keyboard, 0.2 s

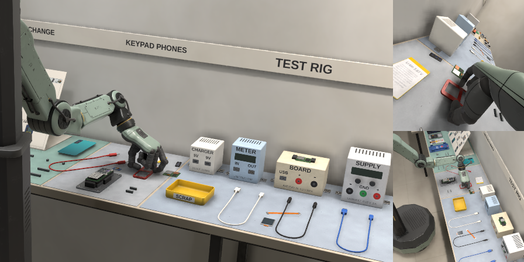R -116 745 1832, 2 100 -1, 94 -2 -33, 26, tips 23 24 130, 24 86 131, 8 54 76, -14 52 68. Camera 746, 2 30 95, 100 -7 0

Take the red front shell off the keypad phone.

> r10 i3 l1 z2 thumb -1 -2 0 index 0 1 0
